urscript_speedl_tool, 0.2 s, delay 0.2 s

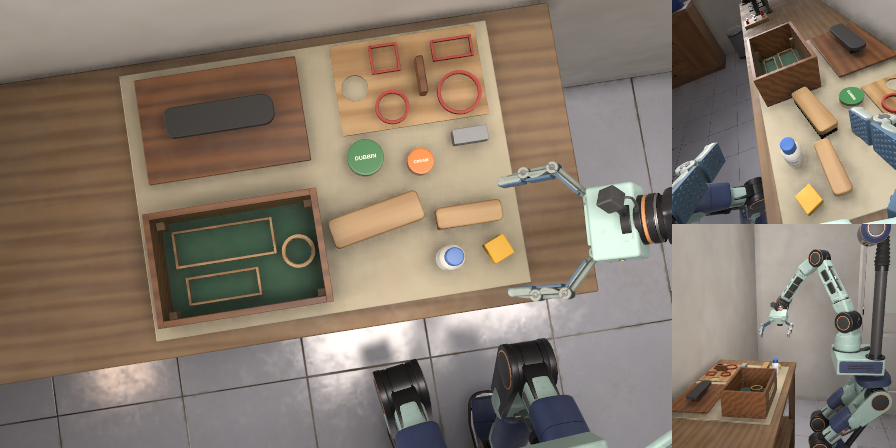R 244 1204 76, -84 53 -9, -7 6 100, 138. Base. Camera 1406, 1 100 8, 100 -1 0

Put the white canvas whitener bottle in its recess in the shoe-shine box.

speedl(in_tool([-0.016, 0.001, 0.011, 0.00, 0.00, 0.00]), a=5)
rq_move(0)
set_base([0.000, 0.000, 0.00])
